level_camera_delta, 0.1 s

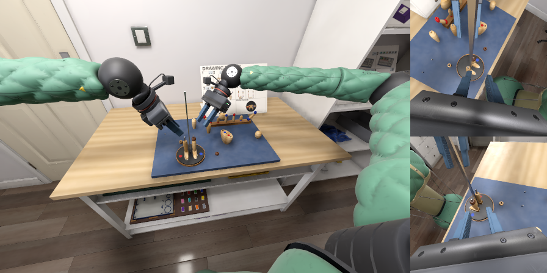R -9 325 479, -55 70 -45, -63 0 78, 34. L -93 289 380, 46 86 23, 45 0 -89, 32. Camera 487, 0 65 76, 100 0 0

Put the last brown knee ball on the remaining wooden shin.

R508491534500500500501 L545499493498473505500
